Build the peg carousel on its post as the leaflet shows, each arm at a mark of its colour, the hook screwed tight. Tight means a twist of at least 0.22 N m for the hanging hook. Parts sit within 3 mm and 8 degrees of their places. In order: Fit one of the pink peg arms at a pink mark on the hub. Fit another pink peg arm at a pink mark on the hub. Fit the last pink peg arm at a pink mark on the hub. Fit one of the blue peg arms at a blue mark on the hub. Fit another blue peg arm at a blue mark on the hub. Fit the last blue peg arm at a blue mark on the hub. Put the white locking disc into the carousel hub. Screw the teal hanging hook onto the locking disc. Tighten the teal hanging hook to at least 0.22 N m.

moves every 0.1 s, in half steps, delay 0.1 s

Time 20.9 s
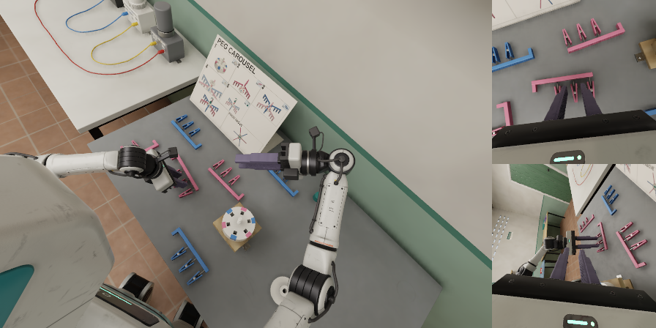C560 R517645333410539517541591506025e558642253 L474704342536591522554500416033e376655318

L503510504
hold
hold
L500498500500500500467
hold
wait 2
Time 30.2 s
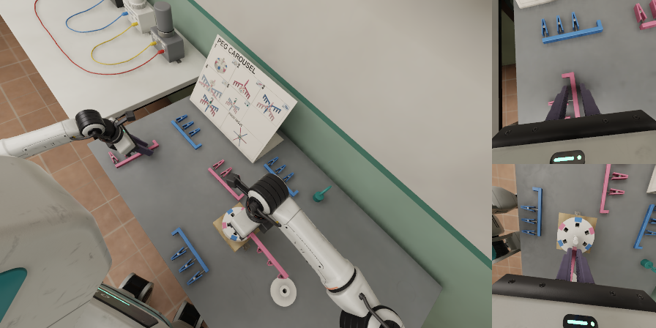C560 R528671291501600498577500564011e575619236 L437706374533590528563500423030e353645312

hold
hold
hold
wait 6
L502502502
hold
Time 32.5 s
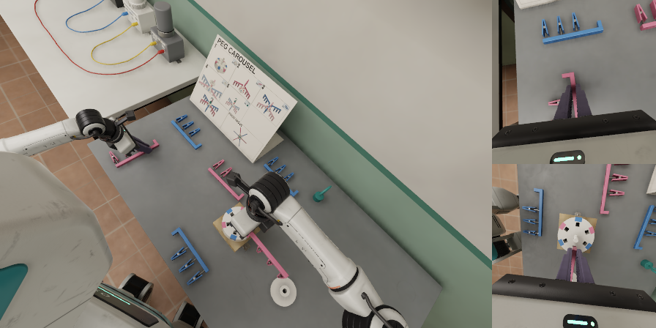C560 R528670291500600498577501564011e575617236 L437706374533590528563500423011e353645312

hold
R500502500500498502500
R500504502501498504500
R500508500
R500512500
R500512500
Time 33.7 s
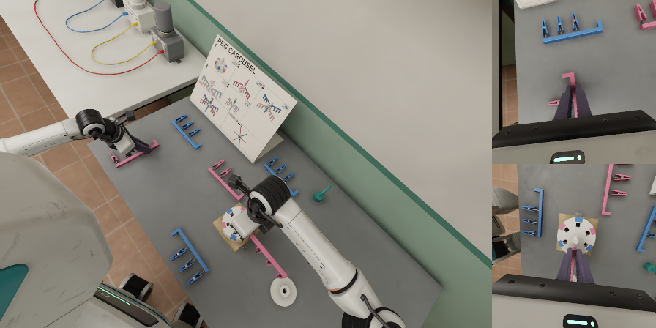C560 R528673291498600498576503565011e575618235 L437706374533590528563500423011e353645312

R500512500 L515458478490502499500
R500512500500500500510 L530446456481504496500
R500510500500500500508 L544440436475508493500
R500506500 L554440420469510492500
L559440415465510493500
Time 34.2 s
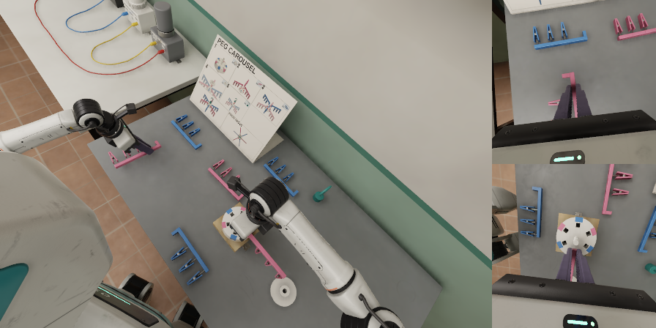C560 R528675291498600498576503565011e575620235 L443694365536592516561489421011e355642315

L559440413465510493500
L559438411465510493500
L559436411464510491500
L559436413464510491500
R500498500 L557438414465510493500
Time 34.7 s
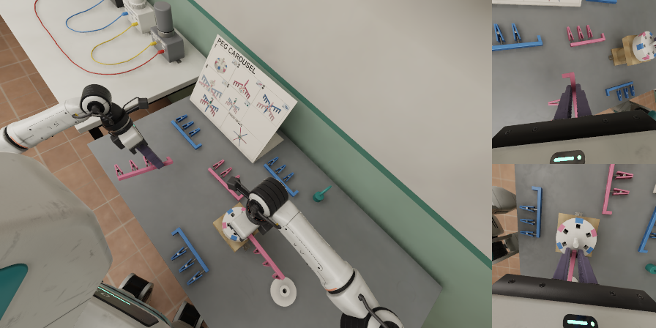C560 R528676291498600498576503565019e575620235 L460676339543588480551457425011e368641322

R500486500 L557436414465510493500
R500470500 L557434414464510491500
R494446503504494501500 L557434416466510490500
R488424504510486501506 L555434416467510492500
R479404507514478502500e500448500 L553434418467510492500e535502505
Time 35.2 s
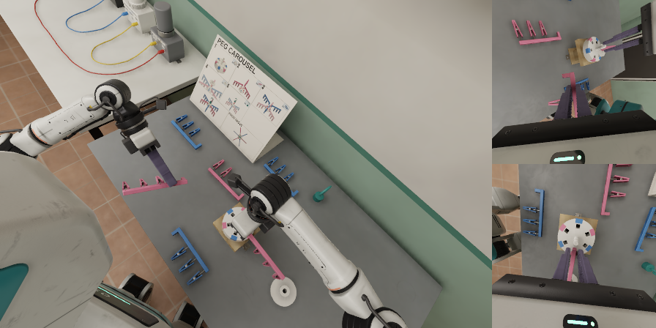C560 R527667292498600500574501567019e575615235 L475658316546573449541432439011e383642326

R473400508519472504500e500436498 L550438423469508492500e553510503
R467414509521468503500e499450494 L540452440475506493500
R467436509521468503500e498474498 L527470460483506496500
R467464511521468503500 L514484482492502497500
R467488511521468503500
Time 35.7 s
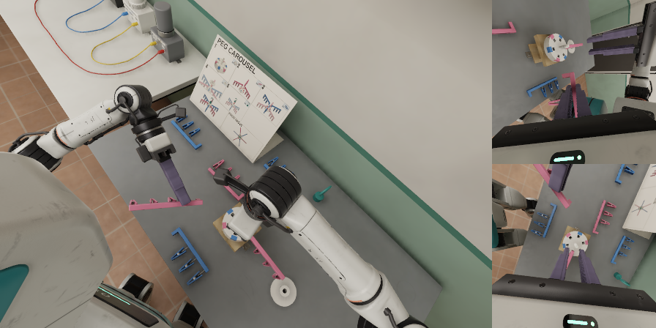C560 R519645294493598518553488584025e575605234 L485645300545557431533418453011e393644326

R467498511521468503500
R467498509523468503500
R467496509523468503500
R467496509521468503500
R465496509521468503500e505524491
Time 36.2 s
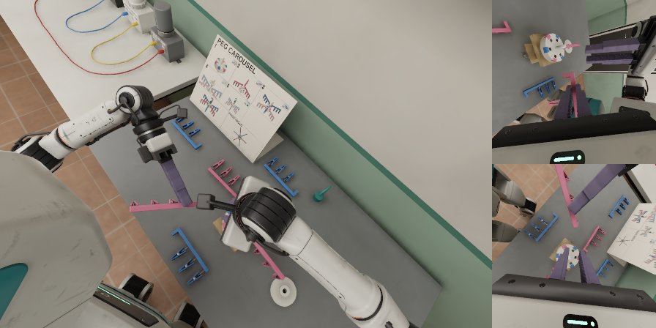C560 R511644296485593533529473592025e577608232 L486645300545557431533418454011e393644326

R465498507521468503500
R467496507523468503500
R467496507521468503500
R472498504516474502500
R480498503512484500500
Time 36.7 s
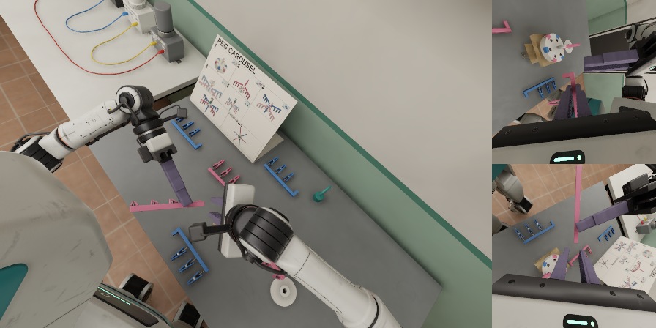C560 R501643298470584544500454589025e578614228 L486645300545557431533418454011e393644326

R490498501506492501500
hold
hold
hold
hold
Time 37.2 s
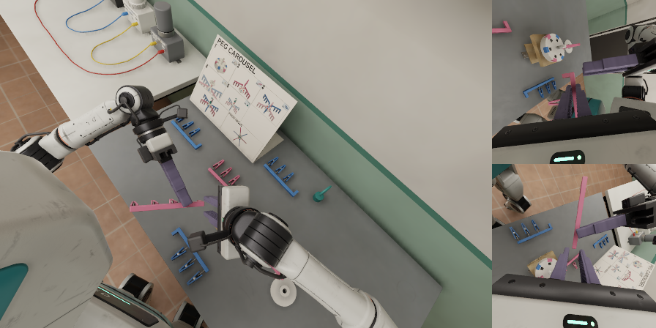C560 R499642299467582546495450586025e578615228 L486645300545557431533418454011e393644326

hold
hold
L500500498
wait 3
R487512506
R476524513500498500500
R472528514
R475524511
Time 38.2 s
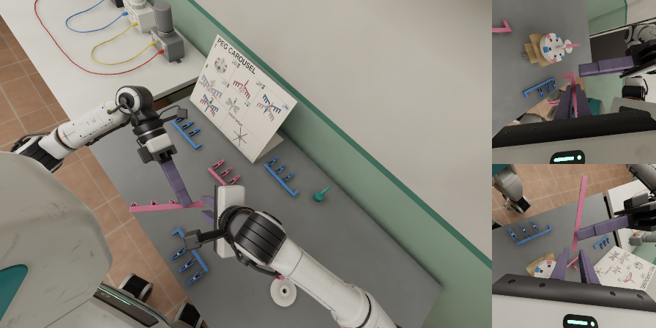C560 R496645300467583546495450586025e577616231 L486645299545557431533418454011e393644326

R485512506
hold
hold
R500500500500500500475
hold
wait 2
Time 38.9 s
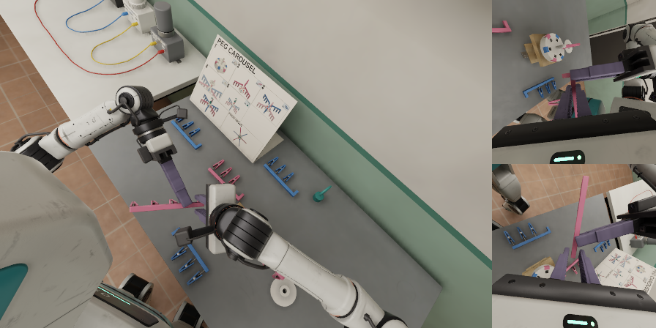C560 R493648302467583546494450586025e576618234 L486645299545557431533418454011e393644326

hold
hold
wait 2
L500500498498502500515
hold
L500500498500500500500
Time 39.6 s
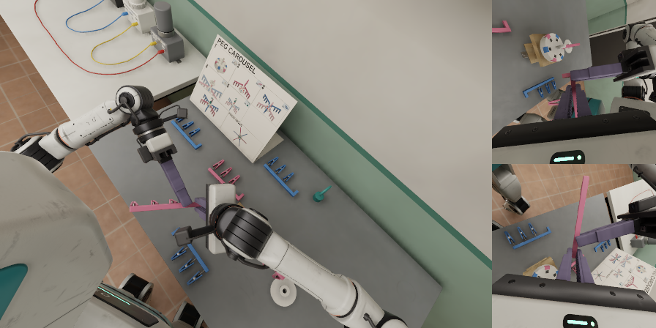C560 R493648301467583545495450587011e576617234 L486645299545557431533418454014e393644326

hold
L490488515
L472466544
R506506497496500499500 L470470548504500501507
R516514496491500493500 L488500528510498503500
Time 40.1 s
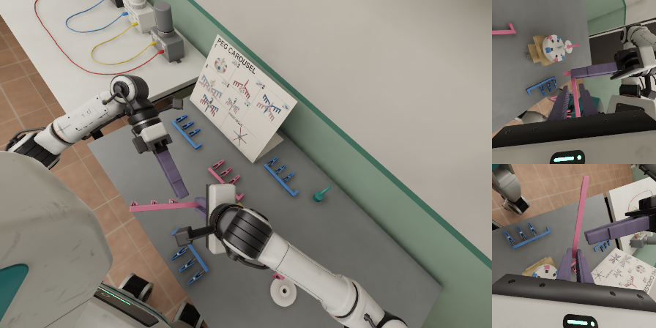C560 R493648302467583545494450587011e576618234 L482641305546557432533418454033e392641327

R529526492482498486500 L508532511519494504500
R541538488475498481500 L515556508527488506500
R549544487471498478500 L516566512534486510500
R551544487468498476500 L516566514536486509500
R551544487468498476500 L516566514537486507500
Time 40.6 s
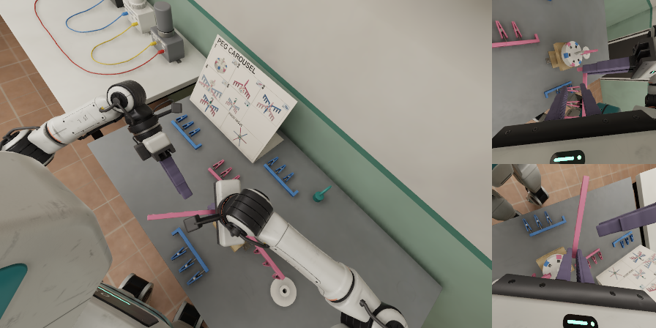C560 R503657299480594526487471595011e574616238 L484652309547573451542433440033e389640327

R548546485471498478500 L514566514535488507500
R541544488477500481500 L520564526536488509500
R527540492484500488500 L530564544536486509500
R514528496491500493500 L537564564536486509500
R504512499 L543562579535486507500
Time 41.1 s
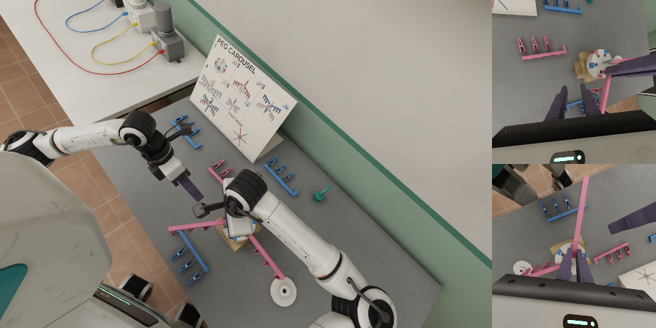C560 R513669296496600504483495598011e571617244 L492672319543589487556462427033e392640327

L546562589537486507500
L547560593538486509500
L547560591536486509500
L546562587535488507500
L536556572529490506500
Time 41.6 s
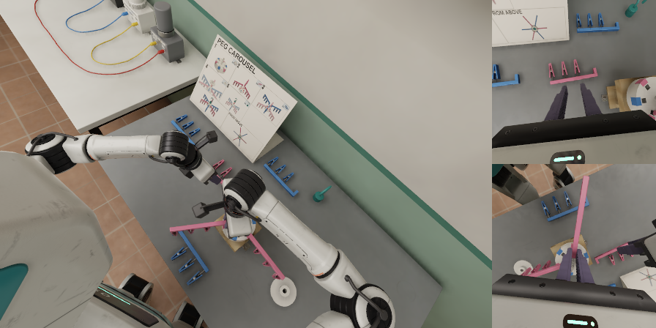C560 R513669296496600504483495598011e571617244 L504689343535591522567492426033e406640326

L523544547521492503500
R500500500 L511530525512496500500
hold
L500504502
hold
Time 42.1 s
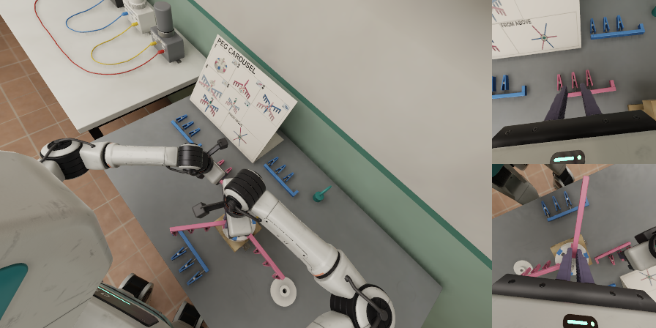C560 R513669296496600504483495598011e571617244 L508696350533589532570500428033e410642325

L500500500
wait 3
R500502500500498500500 L506512503
R500506498500498498500 L511526507
R500510498 L514538512
R498512500 L516540516
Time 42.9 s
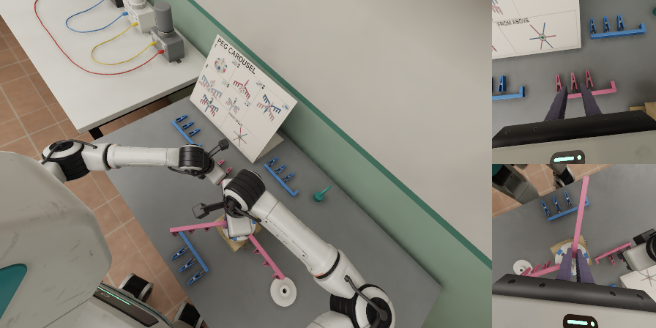C560 R513670296497600504482496598011e571618244 L509700351533589532570500428033e412643324

R498512500 L514532512500500500500
R500510500 L507520507
L502508502
hold
hold
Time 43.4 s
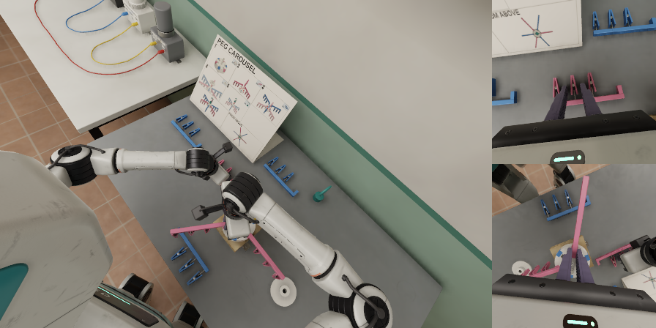C560 R513673296497600504482496598011e571619244 L512706353533589532570500428033e415645322

L500500500500500500467
hold
hold
hold
hold
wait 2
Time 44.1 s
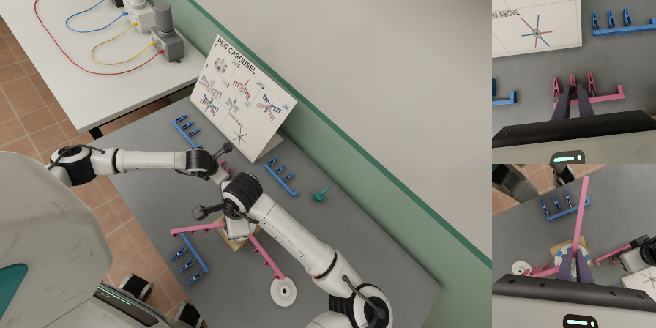C560 R513673296497600504482496598011e571619244 L512706353533589532570500428016e415645322

hold
R498504500 L500486500
R498510500 L500468498496498499500
R500512500 L501444492488494498500
R500512500500500500510 L500424486479492497500
R500510500500500500508 L501412480471488496500
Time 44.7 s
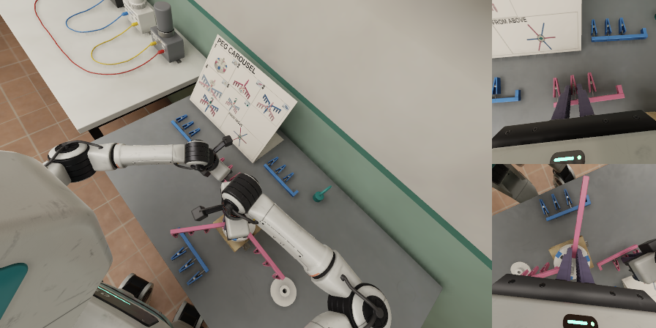C560 R513675296497600504482496598011e571619244 L512697352533590528572495430016e415642323

L502408473465486497500
R500502500 L504408471463486495500
L504406473465486495500
L503406475465484495500
L502406473465484495500
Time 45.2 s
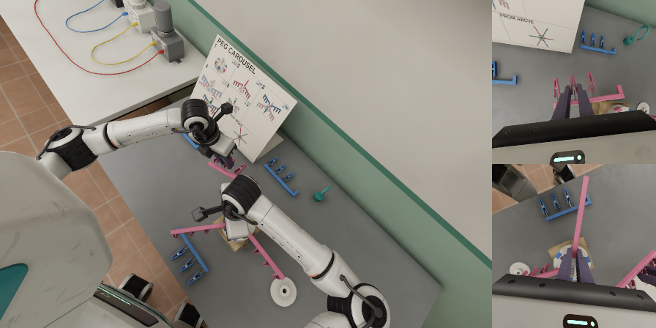C560 R513676296497600504482496598019e571620244 L512669344536593500580469448016e419630326

L504406473465486495500
R500498500 L505408475465486495500
R500486500 L503426479471488494500
R500468500 L502448486481492496500
R502444502502500500500 L501472492
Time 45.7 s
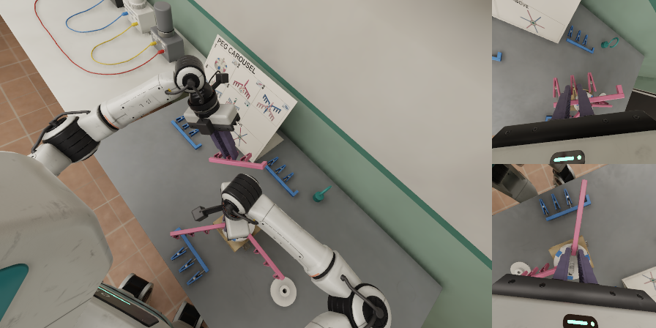C560 R513674296497600504482495598019e571620244 L513649339542589480583454468016e422622327

R505426505506502497506 L500492498498500500500
R510426511515504492500
R513438520522506487500 L500500500
R520452526528508482500
R520458530532508480500
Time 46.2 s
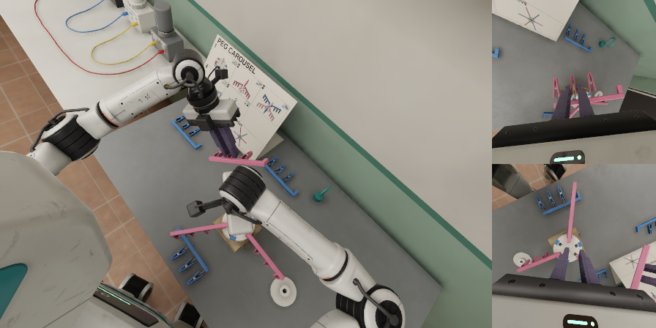C560 R516656299505598517485484597025e571611245 L513646338542588478583453469016e423620326

R520460530532508480500e501462494
R520460530532508482500e499450490
R520460528534510481500e499460492
R520458528534510481500e496472499
R520458528532508482500
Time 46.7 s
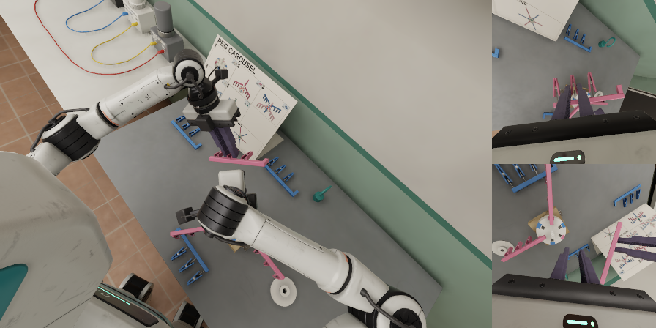C560 R522644308527584547487454588025e570600243 L513646338542588478583453469016e423620326

R522458527532508480500e492470501
R520456526534508479500e490460499
R518454526534508481500e488464502
R520456526532510482500e484462504
R519458524530510482500e483462506
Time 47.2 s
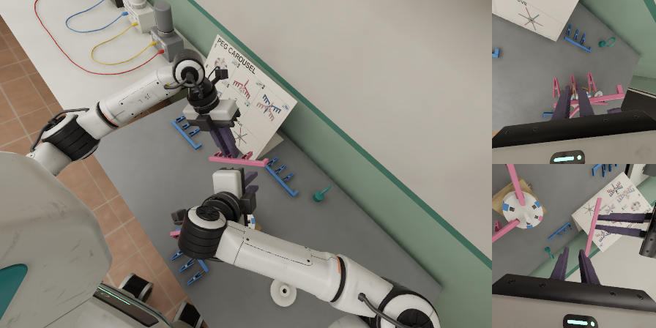C560 R527632315545560566484432572025e567590244 L513646338542588478583453469016e423620326

R515462518526506484500e480466505
R512472513518504487500e486466500
R507486507509502495500e490478499 Le504508499
hold
R500500500500500500500
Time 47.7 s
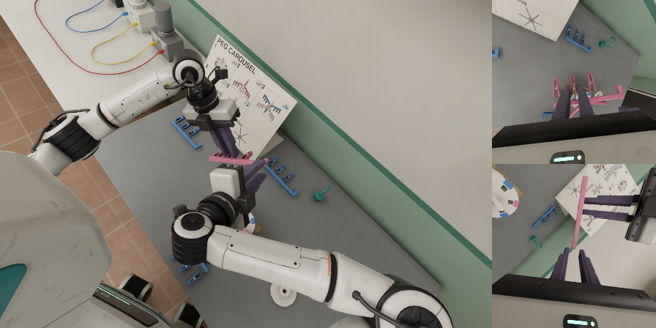C560 R530626318552545572480424562025e564584244 L513646338542588478583453469016e423621326

hold
hold
R502510514
R506522527500502502500
R506526531
R504522526
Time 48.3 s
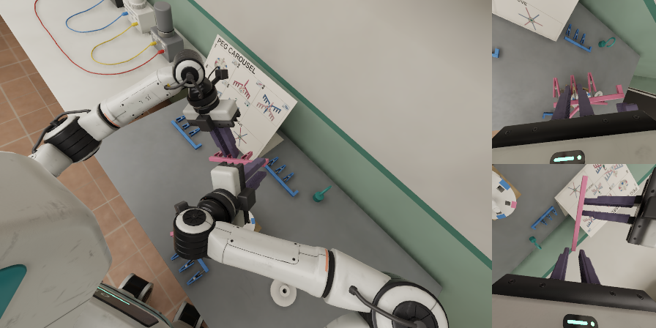C560 R531629322553546572481424562025e564586246 L513646338542588478583453469016e424621326

R502512514
hold
hold
R500500500500498500475
hold
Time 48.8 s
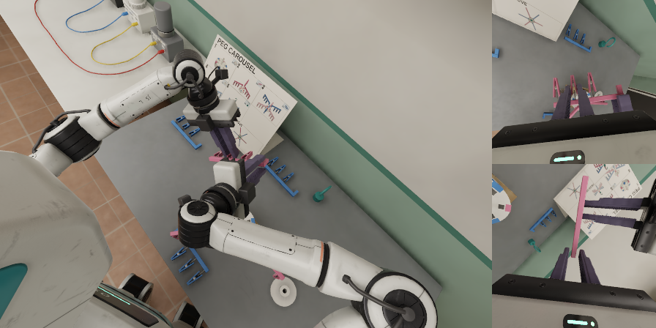C560 R531631324552546572481424562025e564587247 L513646338542588478583453469016e423621326

R500500500500500500500
hold
hold
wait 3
L500500500500498500514
hold
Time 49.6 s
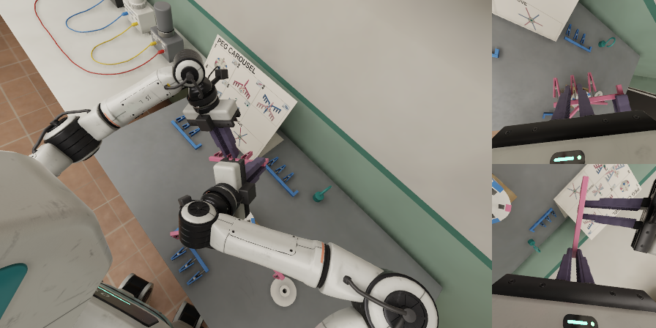C560 R531631325552546572480424562011e564587247 L513646338542588478583453469016e423621326

hold
hold
hold
hold
L493482505
